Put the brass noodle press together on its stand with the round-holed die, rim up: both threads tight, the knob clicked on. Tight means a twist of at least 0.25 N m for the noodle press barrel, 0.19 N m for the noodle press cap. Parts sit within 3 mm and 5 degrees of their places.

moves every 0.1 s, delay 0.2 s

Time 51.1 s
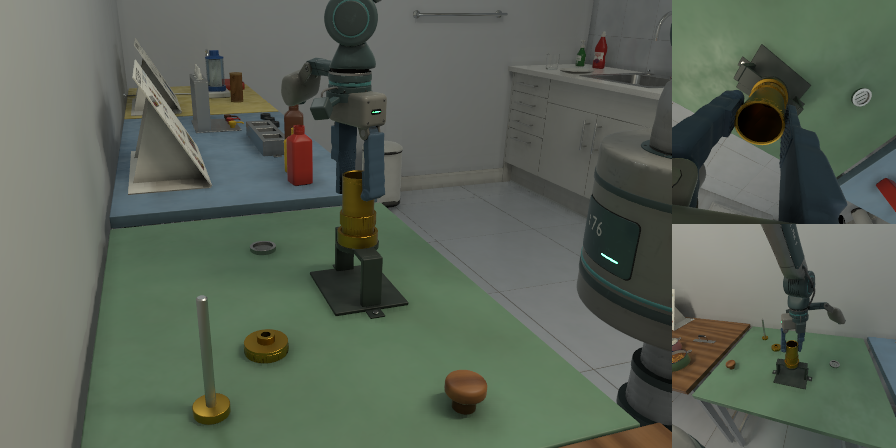C521 R508569467499600501447499585049e571432462

R503499502500509500500
R502499501
hold
R501499500500500500500
hold
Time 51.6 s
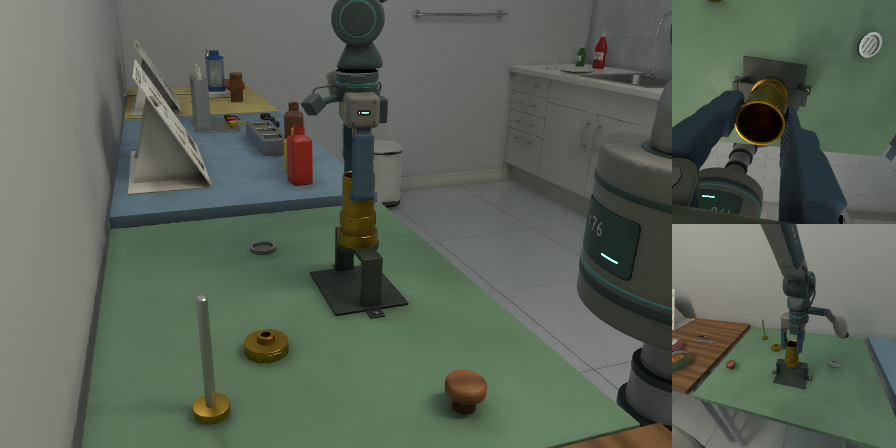C521 R510569468500600501486499599049e572431463

hold
hold
R501499500500500500512
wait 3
R501499500500498500500
R498499501500487500500
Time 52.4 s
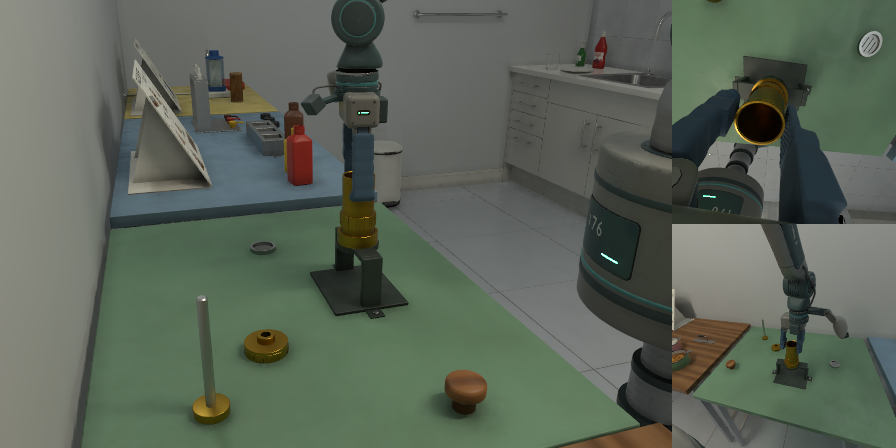C521 R510569468500600501486499599061e572431463

R494499502500472500500
R491499499500459500500
R490499495500451500500
R490498491500447501500
R493499489500446501500
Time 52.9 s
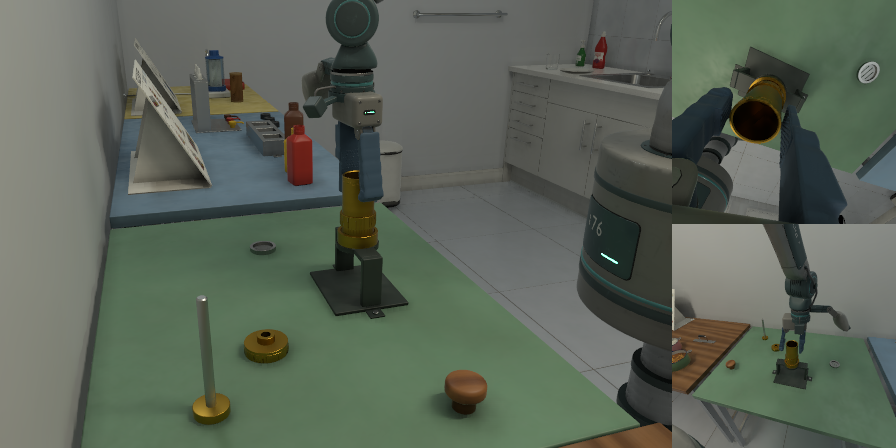C521 R508569468500600501452499588061e571432463

R495499488500446501500
R497499487499446500500
R500498486499446500500
R503499487499447500500
R506499487499447501500
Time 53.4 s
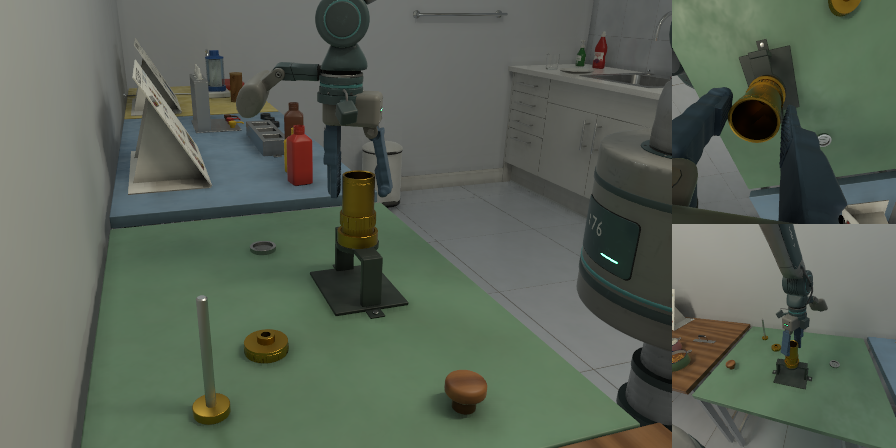C521 R504569462499600501400499509061e569434460

R508499488499447500500
R510498490499446500500
R511498492499447500500
R511499495499452500500
R510499499500459500500
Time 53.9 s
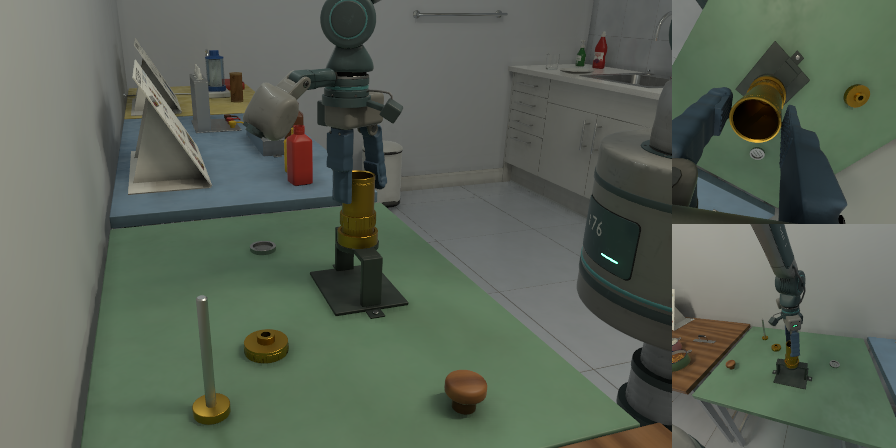C521 R507569456499600499437499422061e570432457

R508499501500474500500
R504499501500490499477
R501499501
hold
hold
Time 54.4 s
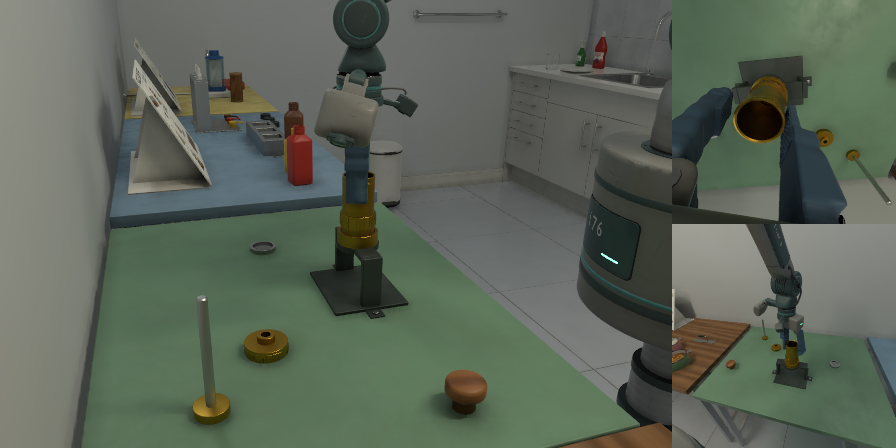C521 R511569455500600498492498400060e572431457

hold
hold
R498499501500514500500
R495499502500528500500
R493499503500539500500
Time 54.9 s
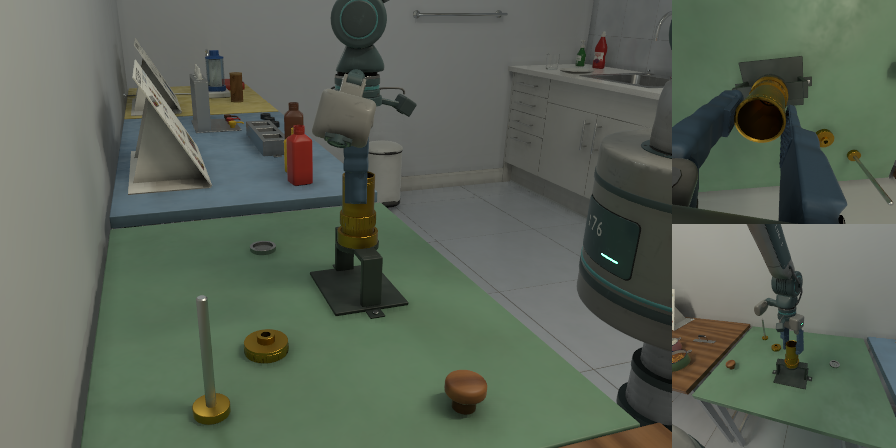C521 R510569455501600499490499401050e572431457

R493499505500545501500
R493499506501548501500
R494499507501548501500
R496499507501543501500
R497499506501536500500
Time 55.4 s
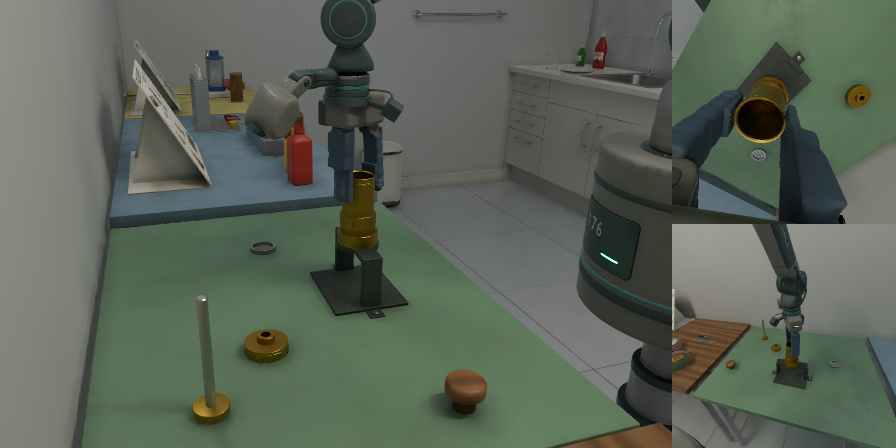C521 R506569458500600498423499436050e570433458

R499499505501527500500
R499499503501520500500
R500499502501516500500
R500499502501516500500
R500499502501516500500
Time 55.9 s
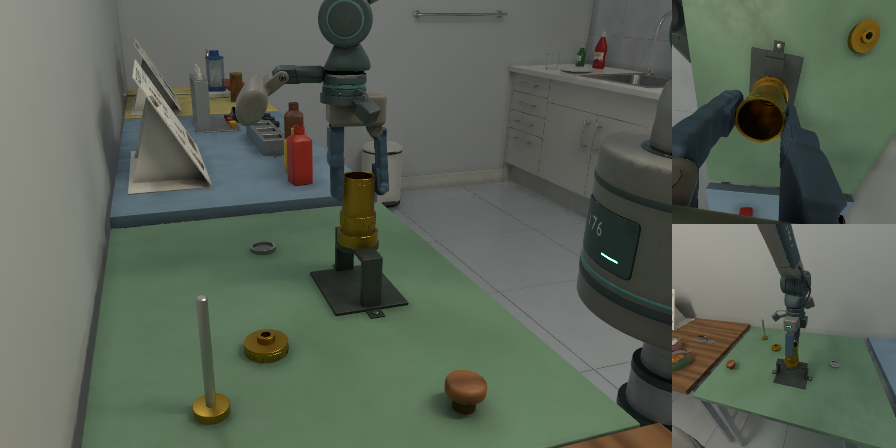C521 R505569461499600499401499485050e570433460

R500499502501516500500
R500499502501517500500
R501499499500499500500
hold
hold
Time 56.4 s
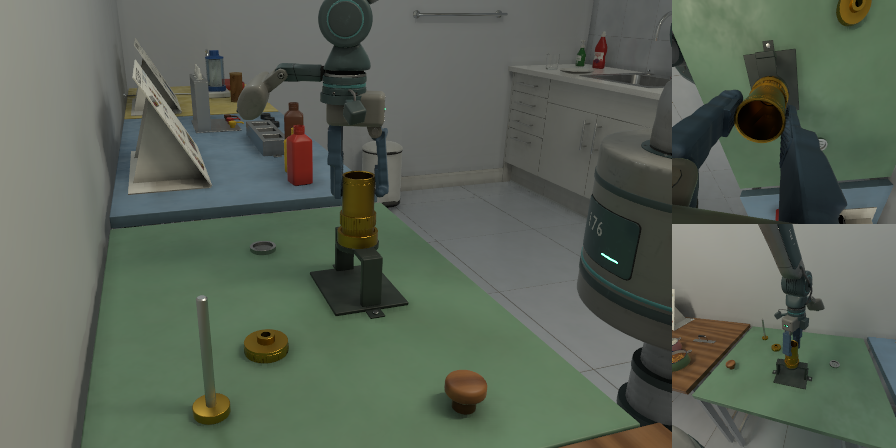C521 R505569463499600500401499512050e570433460

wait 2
R500498500500502500500
R500498501500506500500
R499498501500508500500
R499498501500507500500
R499498501500505500500
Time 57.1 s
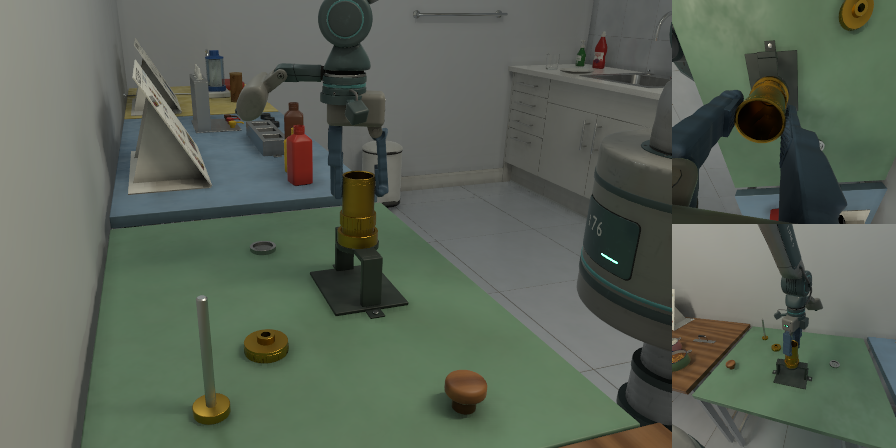C521 R505569462499600500400499507050e570433460

R499498500
hold
hold
R499498500500504500500
R499498500500506500500
R499498501500506500500
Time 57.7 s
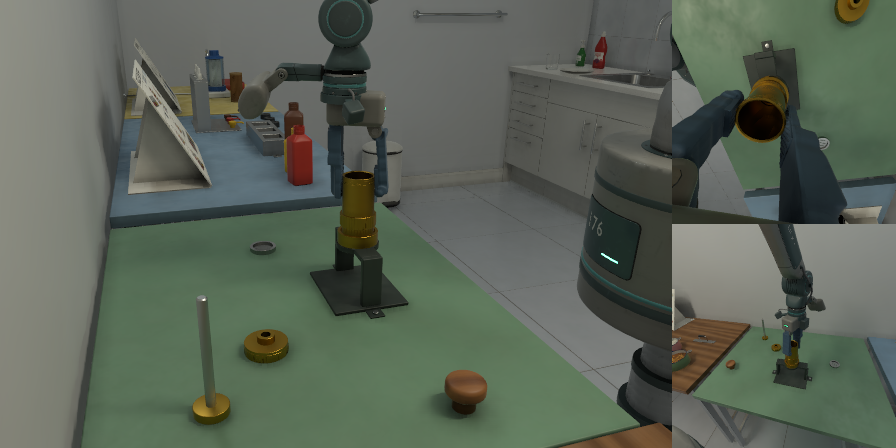C521 R505569463499600500401499513049e570433461

R499498500
R499498500500503501500
hold
hold
R499498500500504500500
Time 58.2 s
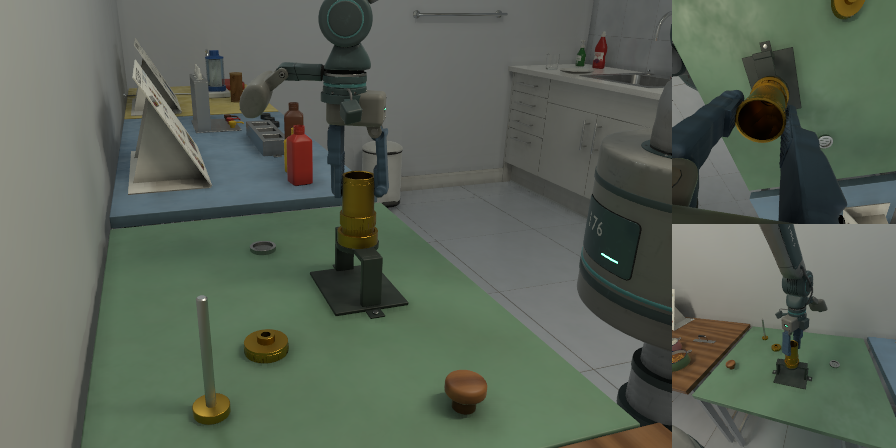C521 R506569463499600500402499519049e570433461

R499498501500506500500
R499498501500506500500
R499498500500505500500
R499498500
hold
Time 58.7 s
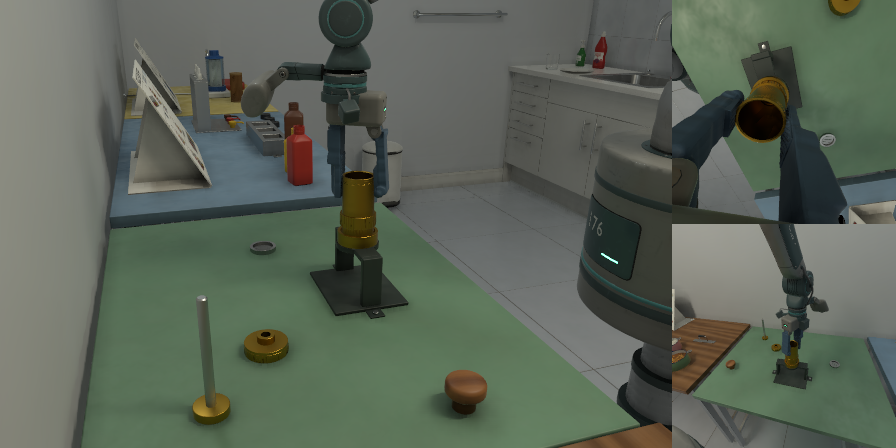C521 R506569463499600500403499523049e570433461

hold
R501499500500500500500
hold
hold
hold
R501499500500500500510
R501499500500500500508
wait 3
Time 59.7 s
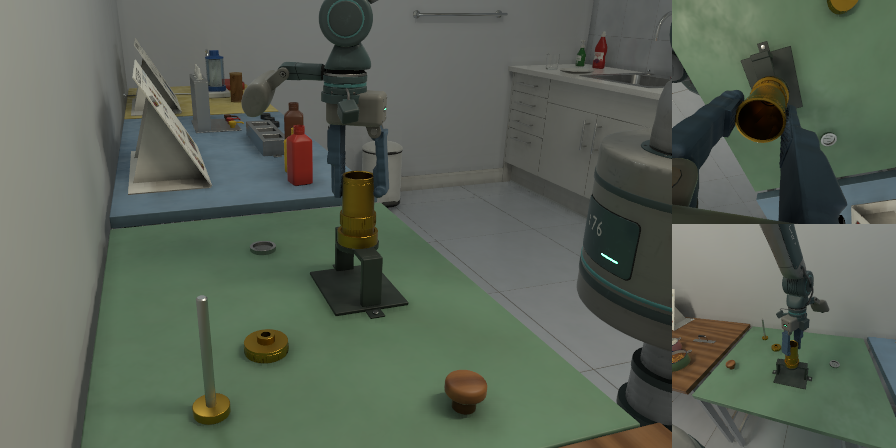C521 R506569463499600500403499524052e570433461

hold
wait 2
R498483500500502501504
R495468498500501501500
R490462486500493500500
R485469470501484499493
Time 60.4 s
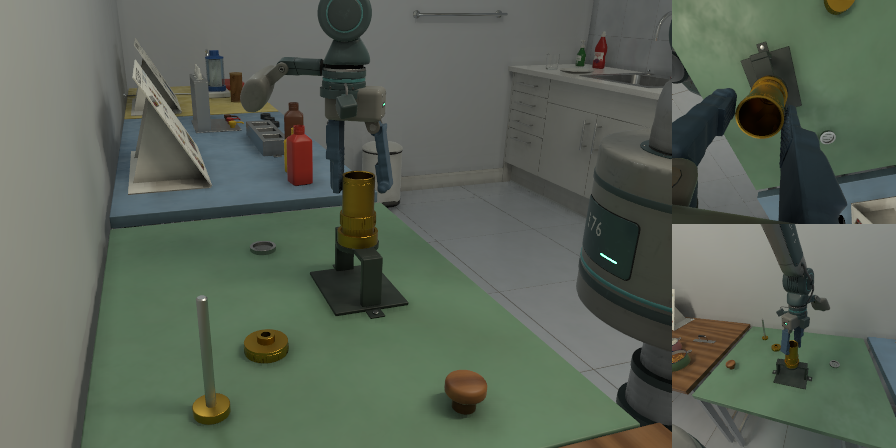C521 R505565463499600500403499526057e571432461

R479482455501476500500
R476494447500471500490
R474501444499470500500
R474501444499470500496
R475501444499470500500
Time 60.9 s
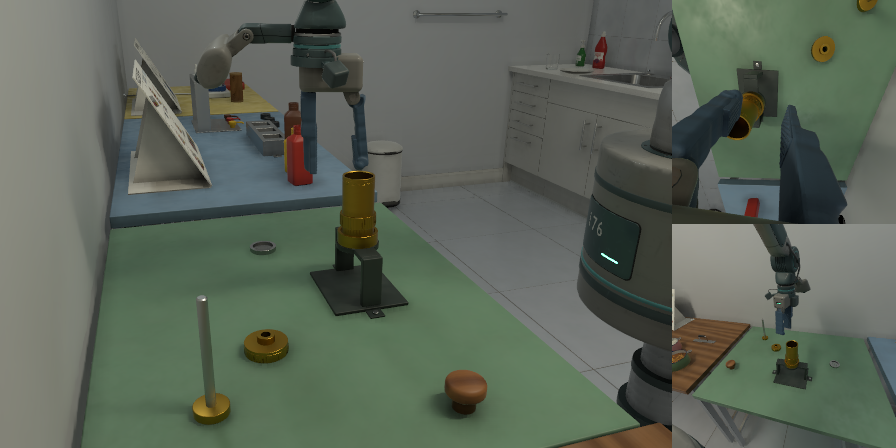C521 R495555444499600500401499488051e572431453

R475501444500469500496
R474501445499469500500
R474501445499470501496
R474501445499470501500
R474501445499470501496
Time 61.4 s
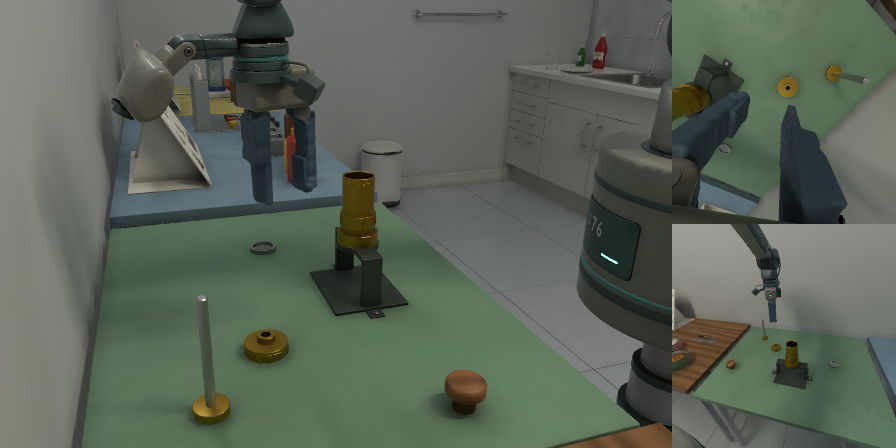C521 R480556415501600500422501437039e563444438

R474501447499471500500
R476503451499473500500
R482510462499478501500
R489518475499485501500
R495520489499493501500
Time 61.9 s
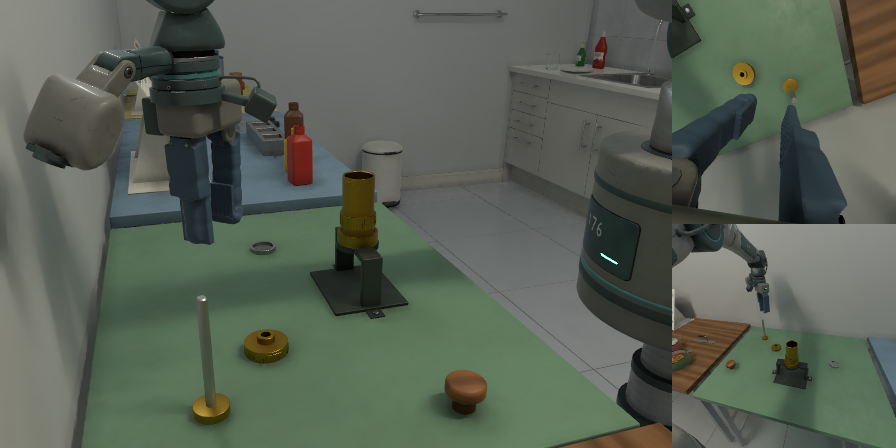C521 R467557387501600501464501407035e553468423

R499518497
R501509501
hold
hold
hold
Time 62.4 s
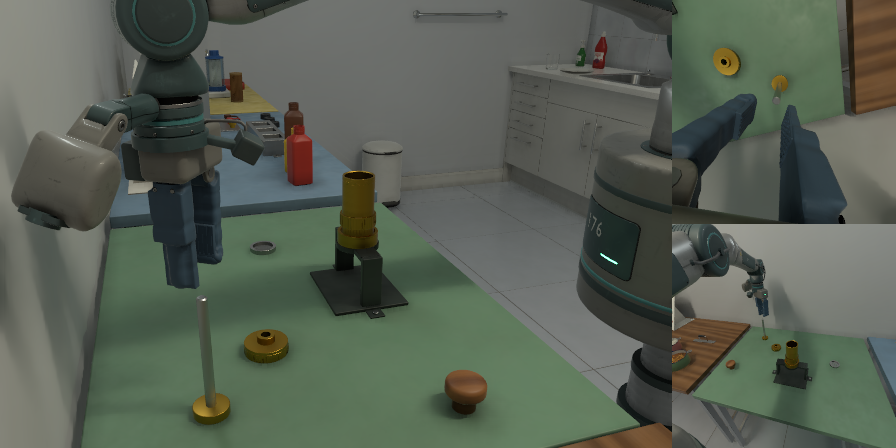C521 R464566382500600500473500404035e550481419

hold
hold
R502498503
hold
hold
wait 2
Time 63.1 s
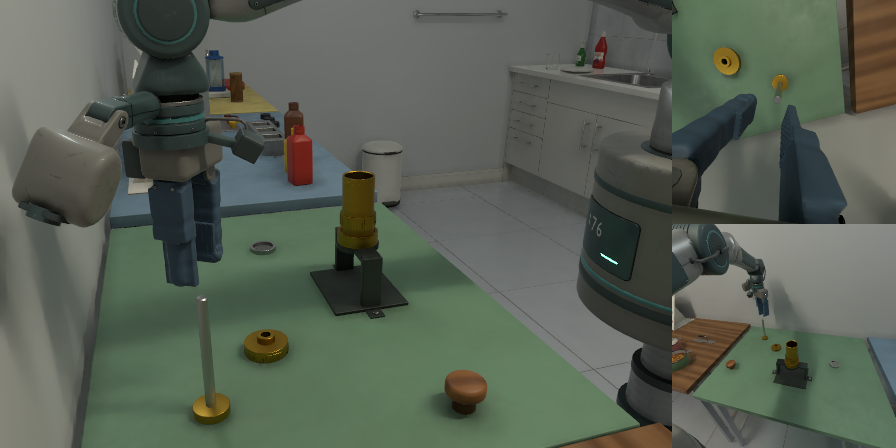C521 R464566383500600500473500404035e551480419

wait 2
R507509501
R511519501
R510524502
R505522503
R502520503
R502516503500500500481
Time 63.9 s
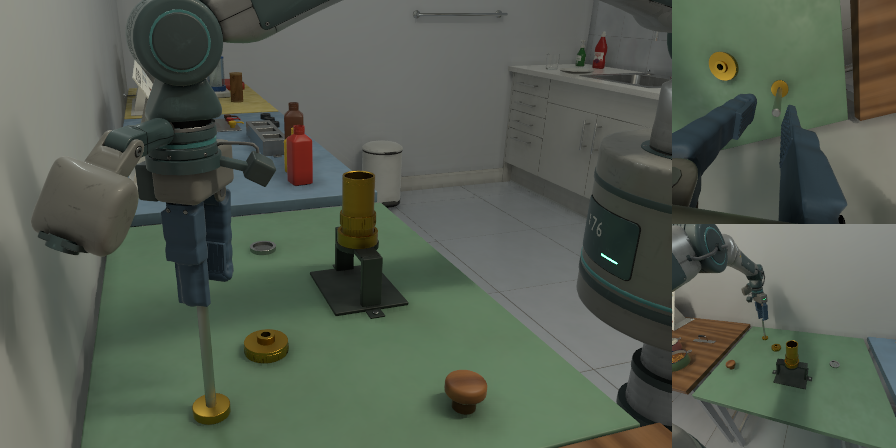C521 R467572383500600500473500404035e551479419

R502508503
R502501503
hold
hold
R502499502500500500484
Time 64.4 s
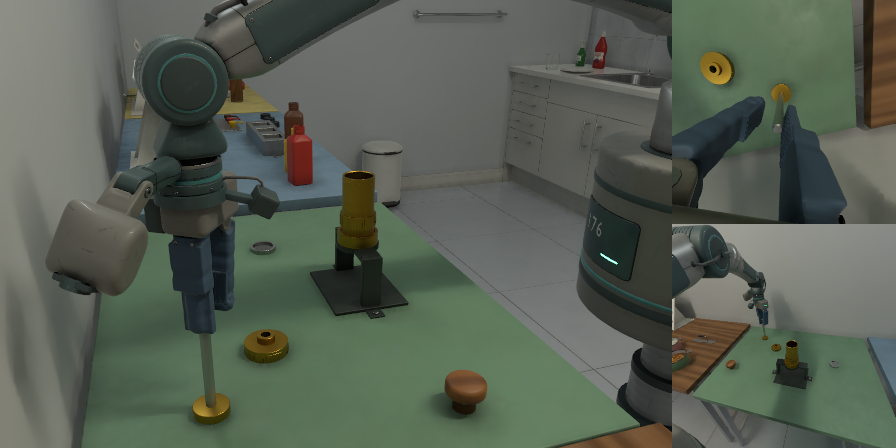C521 R468580384500600500473500404016e550482419

hold
hold
hold
hold
hold
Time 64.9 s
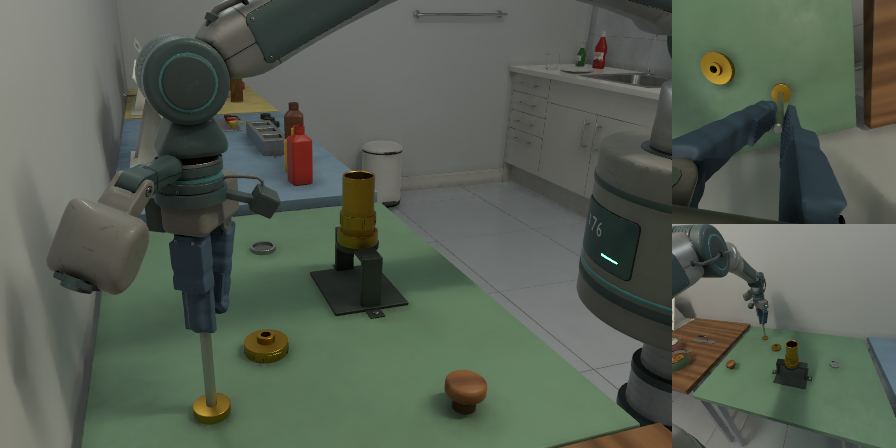C521 R468580384500600500473500404011e550482419

R501484501
R502468503
R506452509499497500500
R513448520499493500500
R519453533500488500500
R524464543501484500500
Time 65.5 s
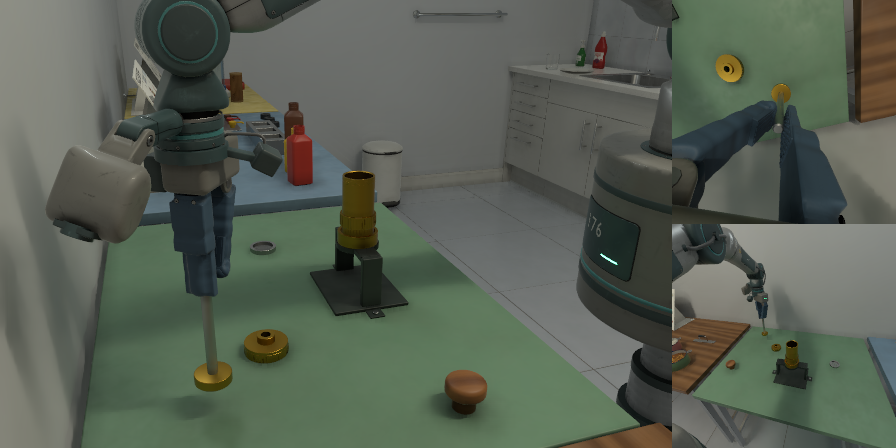C521 R469567386500600500476500403011e552474420

R527471548500483500500
R528471548500483499500
R529470548501482499500
R528471548501482499500
R528471549501483499500
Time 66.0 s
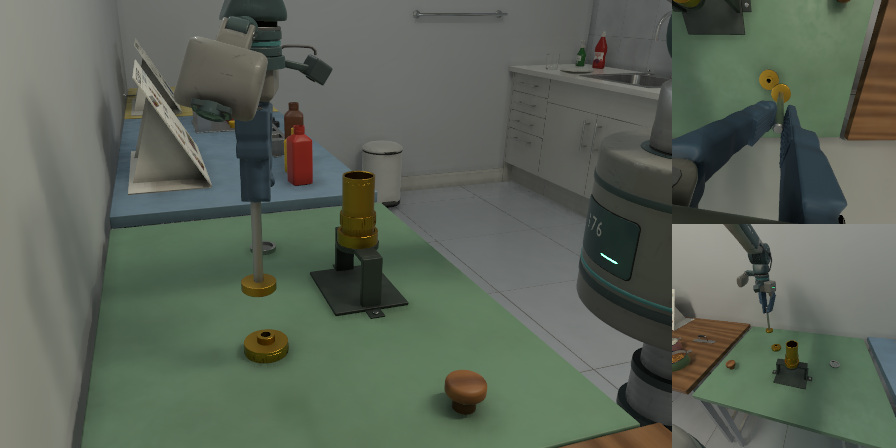C521 R482550408499600499504499400011e563445433

R527472549501483499500
R527471548501482500500
R528471548500482499500
R528471548500482499500
R527472548501483499500
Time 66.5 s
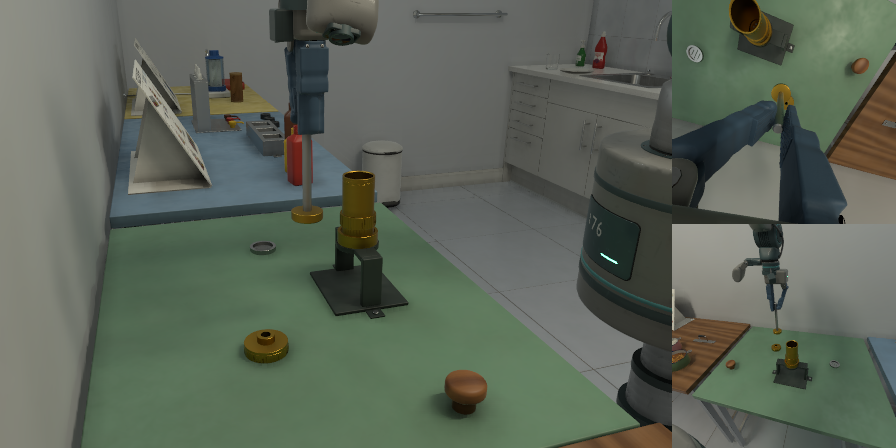C521 R496536432499600500536500407011e578427446

R526473547501483500500
R525475544501484500500
R521485536501487500500
R516497526501490499500
R508508514
